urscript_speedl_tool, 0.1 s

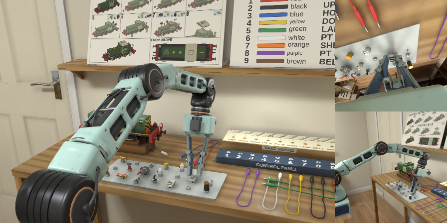R 62 536 1017, -15 92 -36, 92 0 -38, 21. Base. Camera 1376, -2 31 95, 100 5 0

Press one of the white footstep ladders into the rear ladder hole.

speedl(in_tool([-0.017, 0.000, -0.041, 0.00, 0.00, 0.00]), a=5)
rq_move(255)
set_base([0.000, 0.000, 0.00])
